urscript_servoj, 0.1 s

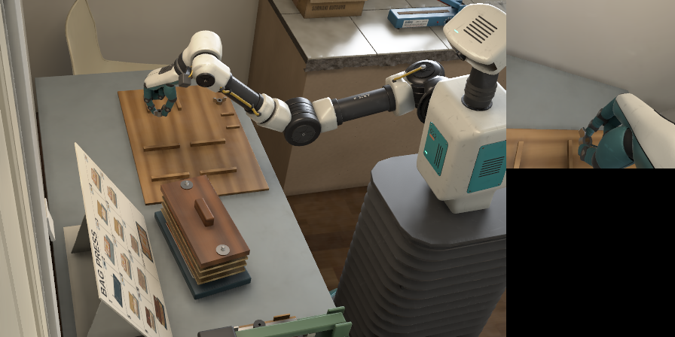R joints 73 7 64 -12 -95 20, 695 -339 182, 0 1 -100, 86 -50 0, 4, tips 15 32 124, 17 58 125, 7 45 63, -10 43 56, -22 42 51. Torso joints 242. Base. Camera 997 1008 1251, -30 -68 -67, -95 30 12
servoj([1.2716, 0.1136, 1.1187, -0.2113, -1.6654, 0.3541])
rq_move(244)
set_thumb([0.015, 0.032, 0.124])
set_index([0.017, 0.058, 0.125])
set_middle([0.007, 0.045, 0.063])
set_ring([-0.010, 0.043, 0.056])
set_little([-0.022, 0.042, 0.051])
set_torso([0.242])
set_base([0.000, 0.000, 0.0000])

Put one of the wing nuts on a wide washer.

servoj([1.2656, 0.1043, 1.1459, -0.2225, -1.6825, 0.3519])
rq_move(255)
set_thumb([0.018, 0.048, 0.118])
set_index([0.019, 0.042, 0.119])
set_ring([-0.010, 0.042, 0.056])
set_base([-0.018, 0.017, 0.0515])
